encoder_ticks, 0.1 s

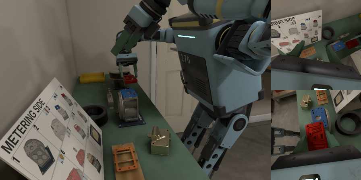R joints 110 51 -97 121 -73 49 -29, 400 -82 1036, -1 64 -77, 100 3 1, 65. L joints 136 72 -92 120 -82 68 19, 471 275 1217, 55 -35 -76, -54 -84 0, 75. Torso joints 475. Base. Camera 535 779 1276, -18 -92 -35, -98 20 -3
3297,2631,950,3426,1217,2603,1716,65,3595,2863,996,3417,1113,2823,2268,75,475,0,0,2048

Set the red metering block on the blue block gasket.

3302,2599,936,3462,1151,2570,1816,44,3595,2863,996,3418,1113,2823,2268,75,475,0,0,2048
